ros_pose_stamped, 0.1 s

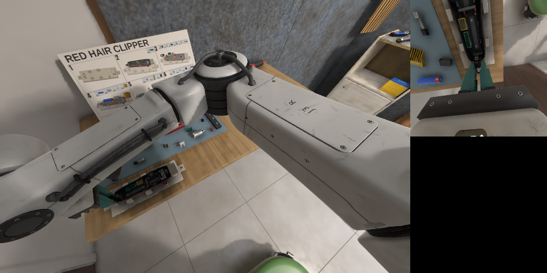R 706 365 894, 0 0 -100, -100 -4 0, 13. Base. Head -28 54. Camera 506 161 1306, 51 -27 -81, -47 -88 0
pose: {position: {x: 0.7058, y: 0.3654, z: 0.8944}, orientation: {x: 0.719, y: -0.695, z: 0.001, w: 0.001}}
gripper: {position: 0.0129}
base: {forward: 0.0000, left: 0.0000, turn_left: 0.000}
head: {pan: -0.488, tilt: 0.950}

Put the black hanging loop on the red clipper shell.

pose: {position: {x: 0.7055, y: 0.3646, z: 0.8920}, orientation: {x: 0.719, y: -0.695, z: 0.001, w: 0.001}}
gripper: {position: 0.0080}
